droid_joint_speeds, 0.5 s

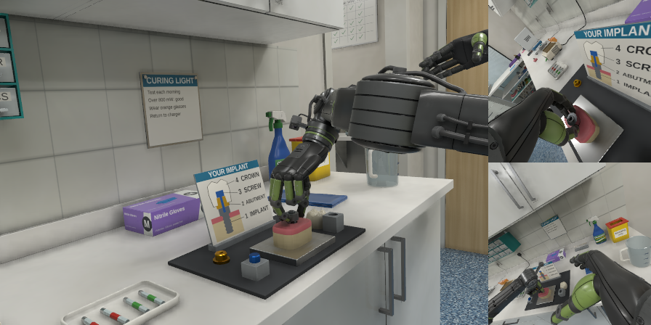R joints 78 45 -22 107 -96 82 -96, 479 -145 358, 9 89 -45, 99 -11 -2, 96, tips 15 -12 123, 21 106 124, 4 106 125, -13 107 122, -28 104 102. L joints 102 23 -99 65 70 -110 118, 596 246 81, 0 0 -100, -12 -99 0, 21, tips 15 -29 124, 24 -66 125, 6 -64 125, -10 -40 66, -22 -39 59. Torso joints 356. Camera 77 753 292, 79 -60 -14, -61 -79 -7

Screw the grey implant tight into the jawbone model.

[0.00, 0.00, 0.00, 0.00, 0.00, 0.00, 0.00, 0.00, 0.000, 0.000, 0.000, 0.000, 0.000, 0.000, 0.000, 0.000, 0.000, 0.000, 0.000, 0.000, 0.000, 0.000, 0.000, 0.13, 0.31, -0.13, 0.52, -0.06, 0.49, -0.57, 0.97, 0.002, -0.014, -0.003, -0.001, 0.007, -0.002, 0.000, 0.008, -0.003, 0.000, 0.000, -0.008, 0.002, -0.001, -0.008, -0.001]
